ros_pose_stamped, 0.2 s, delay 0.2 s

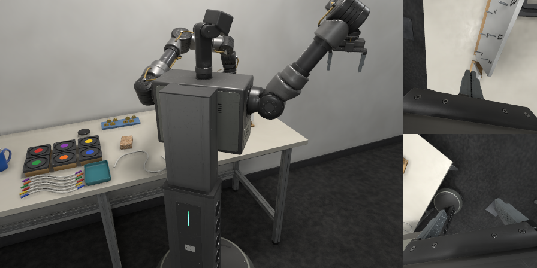R 365 -517 449, 0 0 -100, 0 -100 0, 110. L 529 2 209, -10 -14 -99, 75 63 -16, 0. Base. Camera -1034 -377 823, 83 30 -47, 33 -94 -2
right_pose: {position: {x: 0.3650, y: -0.5172, z: 0.4489}, orientation: {x: 1.000, y: 0.000, z: 0.000, w: 0.000}}
right_gripper: {position: 0.1100}
left_pose: {position: {x: 0.5286, y: 0.0019, z: 0.2093}, orientation: {x: -0.419, y: -0.904, z: 0.084, w: 0.015}}
left_gripper: {position: 0.0005}
base: {forward: 0.0000, left: 0.0000, turn_left: 0.000}

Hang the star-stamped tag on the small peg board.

right_pose: {position: {x: 0.3652, y: -0.5169, z: 0.4490}, orientation: {x: 1.000, y: 0.000, z: 0.000, w: 0.000}}
left_pose: {position: {x: 0.5444, y: -0.0501, z: 0.1351}, orientation: {x: -0.417, y: -0.905, z: 0.088, w: 0.020}}
left_gripper: {position: 0.0000}
base: {forward: -0.0001, left: 0.0000, turn_left: 0.000}
